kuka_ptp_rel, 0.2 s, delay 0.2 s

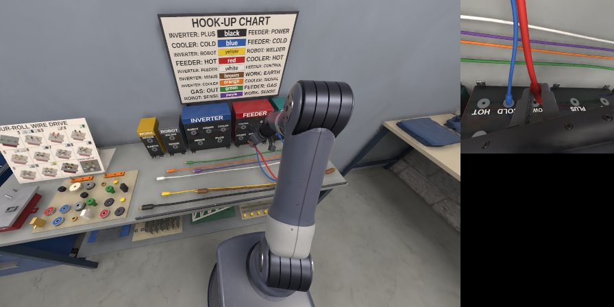R joints 14 36 88 27 41 -60, 579 -63 145, 36 21 -91, -48 88 1, 15. Torso joints 574. Base. Head -8 48. Camera 19 142 718, 66 -9 -74, -14 -99 0

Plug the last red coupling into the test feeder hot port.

PTP_REL {A1 2.28, A2 4.68, A3 -4.59, A4 -1.58, A5 -1.30, A6 5.30}
GRIP(0.0)
